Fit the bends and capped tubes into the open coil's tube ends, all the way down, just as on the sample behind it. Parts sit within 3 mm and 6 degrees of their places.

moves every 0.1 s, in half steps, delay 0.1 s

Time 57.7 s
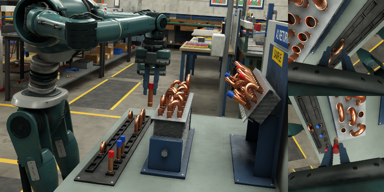C513 R511571587500600500599500483017e460525533 L510596668500600500403500477029e503522740

R593454537 L470552532500538500500
R593482537 L473554529500536500500
R573528529 L476556524500532500500
R548566517 L481556518500524500500
R523568506 L489548511501514501500
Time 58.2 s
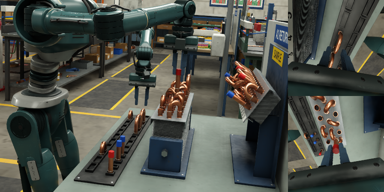C513 R533563596499600500599501483017e476521550 L502610676500600500401500511029e500528746

R508544500 L494534506
R501522499 L499516501
hold
hold
L500500500
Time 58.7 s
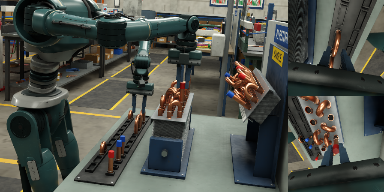C513 R536573597500600500599500483017e477526552 L501618678500600500401500517029e500532746

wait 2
R500506500 L501510501
R501512501 L503522500
R501520501 L501528499
R500524500 L500526500500500500494e504508490
R500524500 L500522500
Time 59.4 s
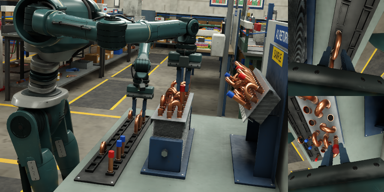C513 R536576597500600500599500483017e477527552 L501622678500600501401499517029e500534745

R500520500501500501500 L501514499
R500512500 L500508500
hold
hold
R500504500500500500510 L500500500500500500477
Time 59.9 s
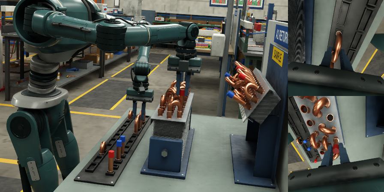C513 R536579597500600500599500483017e477529552 L501625678500600500401500517023e500535744

R500504500500500500508
hold
R500500500
R500496500 L500496500
R500484500 L501482499
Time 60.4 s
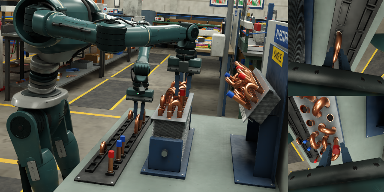C513 R536580597500600500599500483025e477529552 L501625678500600500401500517015e500535744

R496466499 L503460497
R482442490 L509430489
R465430479500500500506 L514406480
R444450463 L523394469
R427484454 L529398463
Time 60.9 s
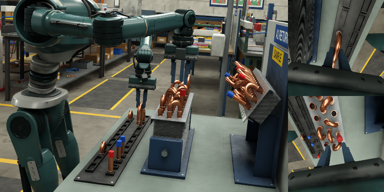C513 R531567594500600500599500483031e475524548 L503608675500600500401500517015e501528745

R421518451 L533402456500502500500e514448472
R424538451 L537404452e516446462
R427550454 L540410447
R431554456 L543416444
R434560458 L547418442
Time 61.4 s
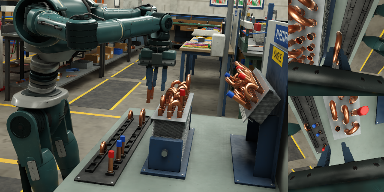C513 R511575582500600500599500483031e458527532 L513583662500600500402500518015e504515737

R435564460 L549420438
R437568461 L551424435
R439568461 L553432431
R444570463 L557442427
R445574464 L561452423
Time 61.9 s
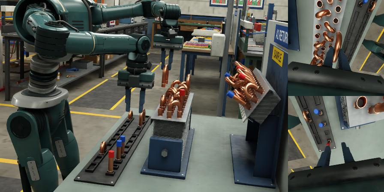C513 R494592571500600500599500483031e440532523 L527563645500600500402500517015e508507720

R447576466499498499500 L564478420
R449578468 L563508421
R456576473 L549546441
R468572479 L531570463499498496500
R479554487 L516566485
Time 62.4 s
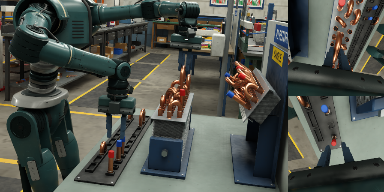C513 R481612563500600500599500484031e425534519 L541564627500600501402500517015e508508695

R489534494 L507544496
R496514499 L503520500
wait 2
R500500500
R500502500
R501512501 L500504500
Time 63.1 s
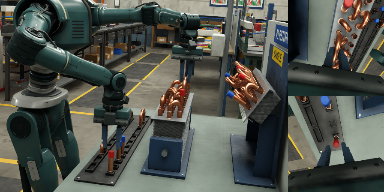C513 R479618562500600500599500484031e424536519 L542572626501600500401501517015e508514692

R501522501 L500512500
R500526500 L500520500
R500526500500500500494 L500524500
R500522500 L500524500
R500516500 L500520500
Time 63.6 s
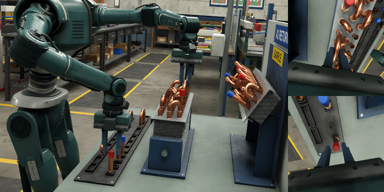C513 R479623562500600500599500484031e425538520 L542576626501600500401501517015e508516692

R500508500 L500512500
L500504500
hold
R501500499500500500475 L500504500501502501510
L500504500501502501508
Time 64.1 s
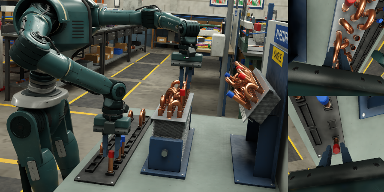C513 R479626562500600500599500484025e426539520 L542578626501600500401501517015e508517692

L500502500500500500500
R500500500
R500496500 L501496501
R501480501 L499482504
R503458503 L493464513
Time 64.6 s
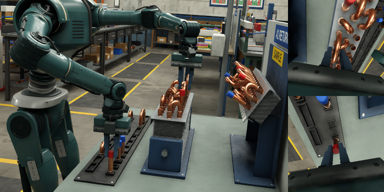C513 R479625562500600500599500484017e426539520 L542579626501600500402501517023e508517692

R506428509 L480456539
R511402517 L466458570500500500506e504460589
R520390528e517472497 L455478592e502470607
R528392537 L451500599
R538402547 L451520599
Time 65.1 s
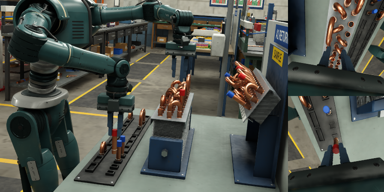C513 R482605565501600500599499483017e425533519 L536570639502600500401502517029e509510709

R543408555 L451528599
R549416564 L453536597
R553424568 L453538594
R557432573501502501500 L453542594
R560438578 L454546593
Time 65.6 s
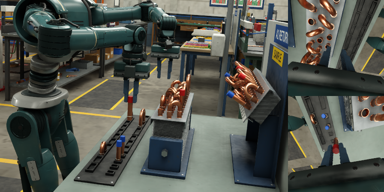C513 R494582580500600500599500484017e444531524 L523577664501600500402501517029e504512736

R562446583e594476559 L454548590
R566452584 L455550589e450518577
R566458584 L457552587
R569464587 L457554587
R570474588 L455558586
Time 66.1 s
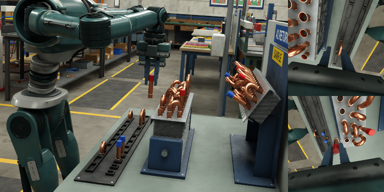C513 R511568601499600500598501483017e469524541 L511590688501600500402501517029e491518758

R571478590 L457558585
R570486588 L458560583
R571494590 L460564582500498503500
R571506590 L460566579
R570516588 L463570576
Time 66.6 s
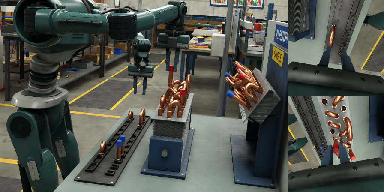C513 R529563625499600500598501483017e485520567 L500606710500600500401500517029e472525775

R563532578 L467572566
R553544563 L474570554
R534546537 L484554532
R517536514 L491536514
R506522500 L499516504
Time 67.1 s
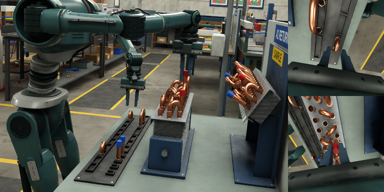C513 R544570643499600500598501483017e490522591 L492623726499600500401499517029e460528780

L500504500
hold
hold
R503506500 L500510500
R503514500500498503500 L500522500499502499500
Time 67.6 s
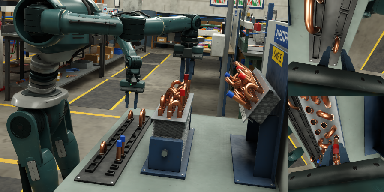C513 R544573644500600500598500483017e490523592 L491626726500600500401500517029e461528780

R503522500 L499528501
R501526501 L499528501500500500494
R500524500 L500524500
R500520500 L500516500
R500512500 L500508500
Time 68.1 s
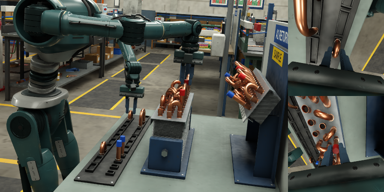C513 R545579644499600500599501484017e490526593 L491632726500600500402500517023e464530778

hold
hold
R500504500500500500510 L500500500500500500477
R500504500500500500508
hold
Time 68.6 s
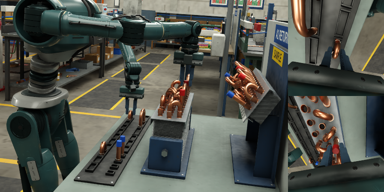C513 R545580644499600500599501484025e490526593 L491633726500600500402500517018e465531778

hold
R500496500 L501496499
R499482499 L501484499
R496460499 L503466497
R483432491 L507442490500492500500
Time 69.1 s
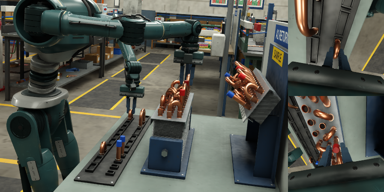C513 R545577644499600500599501484025e490526593 L491631726500600500402500517015e464530778

R466414483500500500503 L514422480500484500500
R441430468 L521416468500478500500
R418460457 L527418459500472500500
R407498451 L531424452501468501500
R406528453 L536428448501468501500
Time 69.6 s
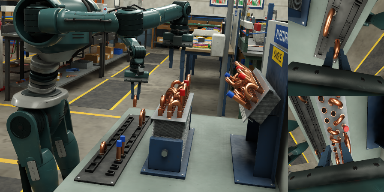C513 R530562636500600500599500484028e489519579 L497611719501600500400501499015e462527780

R407548454 L540434444500468500500
R411558455 L541440442500468500500e561482468
R415564457500500500500 L543444441500468500500e565480458
R420570458 L546446438500468500500e564482457
R421572460e459548445 L546448435500468500500e564480451
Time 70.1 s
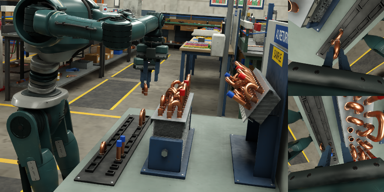C513 R507575625500600500599500484028e481527557 L507594704500600500405500469015e476523772

R423574461 L546452432500468500500
R425578461 L547456431501468499500
R428580464 L550460431500468497500
R430582466 L551462430499468499500
R434584467 L550466428500468500500
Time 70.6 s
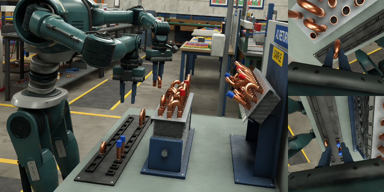C513 R487596615500600500599500484028e469539543 L520582686501600500418501443015e493518757

R439586467 L551472427500468500500
R441590468500500500500 L553478425499470499500
R448588473 L549492430499478499500
R458580480 L541506440499488499500
R475562488 L529516461500494500500
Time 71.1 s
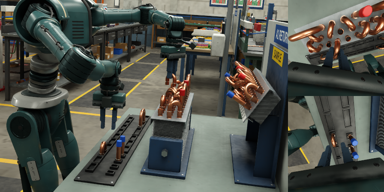C513 R471618607500600500599500484028e455549535 L533577667500600500435500424015e504516738

R489538494 L516520482
R499518499 L506516494
L500506500
R500500500
hold
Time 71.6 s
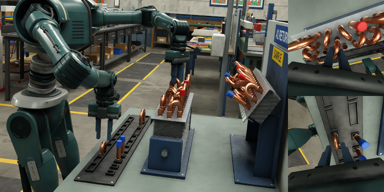C513 R469626606500600500599501484028e451553535 L536580663500600500436501423015e506518731

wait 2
R501510499 L500506500
R501522499e503502503 L499512499
R501528499 L499522499499500501500
R501526499499500499494 L499526499
R499522499 L500526500
